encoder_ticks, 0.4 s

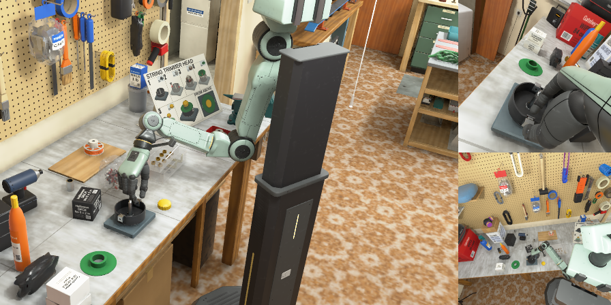R joints -63 4 108 36 -90 -40, 153 453 79, -19 -1 -98, -39 92 7, 10, tips 19 35 149, 21 77 150, 8 53 89, -13 48 79. Torso joints 840. Base. Camera -1136 1157 1128, 66 -56 -50, -60 -80 10
1335,2088,3281,2461,1029,1592,10,19,35,149,21,77,150,8,53,89,-13,48,79,840,0,0,2048

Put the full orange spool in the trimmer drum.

1375,2102,3374,2450,971,1756,10,19,35,149,20,77,150,8,53,89,-13,48,80,840,0,0,2048
